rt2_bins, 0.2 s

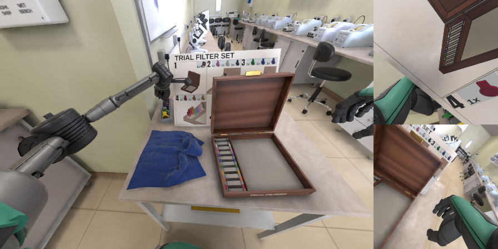R 519 -295 180, 1 1 -100, 97 25 1, 40, tips 15 19 124, 21 74 125, 4 74 125, -12 75 122, -28 77 109. L 681 320 67, -10 21 -97, -92 -38 1, 3, tips 15 -34 124, 16 -60 126, 6 -43 74, -10 -40 66, -22 -39 60. Base. Head 17 31. Camera 180 26 424, 70 25 -67, 28 -96 -6

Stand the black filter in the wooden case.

0 128 128 128 128 128 128 148 128 128 128 128 128 128 128 128 128 128 128 128 128 128 128 128 128 128 128 128 128 247 128 128 128 128 128 128 128 128 128 128 128 128 128 128 128 128 128 128 128 128
